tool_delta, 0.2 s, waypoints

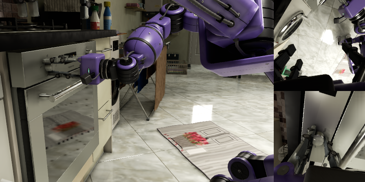R -271 134 792, -98 0 18, 0 100 2, 31. L -180 -16 581, 0 100 0, 68 0 73, 128. Camera 936, 0 26 97, 100 -1 0

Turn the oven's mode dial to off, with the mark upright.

R501500500500500469524 L500500500
